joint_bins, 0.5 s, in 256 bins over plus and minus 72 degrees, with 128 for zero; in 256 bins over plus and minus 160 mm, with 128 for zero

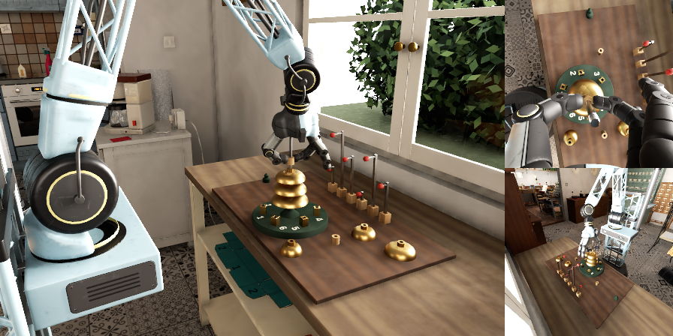R joints -5 14 -2 124 40 37 -12, 610 131 191, 18 39 -91, 95 -30 6, 12, tips 0 -20 157, 30 95 176, 0 15 159, -30 95 176. Torso joints 420. Base. Camera 41 -703 529, 45 83 -33, 88 -48 -2

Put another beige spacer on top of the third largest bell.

128 130 127 128 130 127 126 0 128 128 128 128 128 128 128 128 128 128 128 128 128 128 128 128
